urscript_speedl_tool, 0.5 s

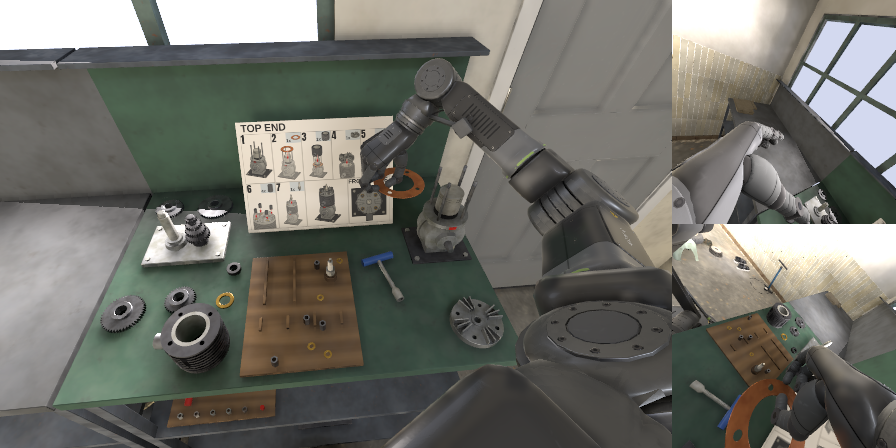R 93 425 521, 0 100 3, -91 1 -41, 6, tips 18 30 107, 18 60 108, 7 44 68, -10 41 61, -21 40 55. L -454 41 -33, 7 43 90, 100 3 -9, 96, tips 15 12 123, 21 -106 124, 4 -106 125, -13 -107 122, -28 -104 102. Base. Head -34 45. Camera 1473, 0 71 70, 100 0 0

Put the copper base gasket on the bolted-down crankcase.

speedl(in_tool([0.017, -0.219, -0.012, 0.01, -0.02, 0.16]), a=5) # right
rq_move(255) # right
set_thumb([0.000, 0.000, 0.000]) # right
set_index([0.000, 0.000, 0.000]) # right
set_middle([0.000, 0.000, 0.000]) # right
set_ring([0.000, 0.000, 0.000]) # right
set_little([0.000, 0.000, 0.000]) # right
speedl(in_tool([0.001, 0.002, 0.000, 0.00, 0.00, 0.00]), a=5) # left
rq_move(0) # left
set_thumb([0.000, 0.000, 0.000]) # left
set_index([0.000, 0.000, 0.000]) # left
set_middle([0.000, 0.000, 0.000]) # left
set_ring([0.000, 0.000, 0.000]) # left
set_little([0.000, 0.000, 0.000]) # left
set_base([0.000, 0.000, 0.000])
set_head([0.00, 0.00])
